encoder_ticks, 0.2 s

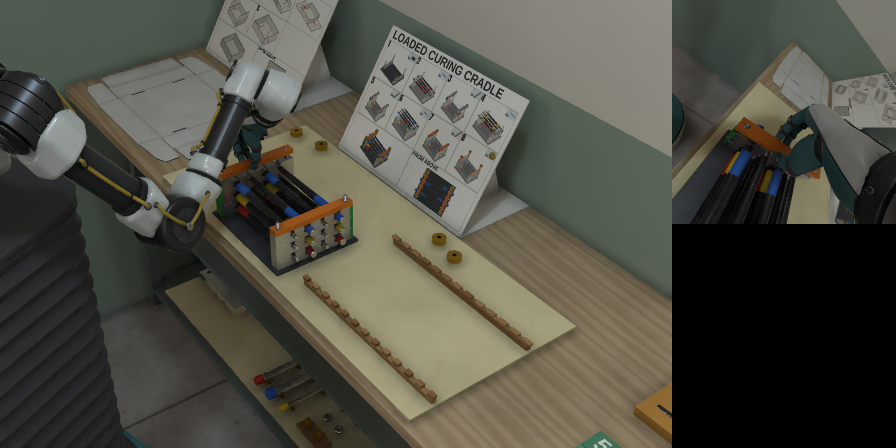R joints 29 19 99 54 -102 -49, 511 -230 121, 3 1 -100, 40 92 3, 15, tips 15 30 124, 23 60 125, 6 59 125, -10 43 56, -22 41 51. Torso joints 348. Base. Camera -793 -1185 1138, 70 40 -59, 50 -87 0
2378,2259,3170,2662,890,1486,15,15,30,124,23,60,125,6,59,125,-10,43,56,-22,41,51,348,0,0,2048

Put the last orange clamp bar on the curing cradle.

2377,2258,3167,2660,893,1483,0,15,46,119,22,53,123,6,50,120,-10,43,56,-21,41,52,348,0,0,2048
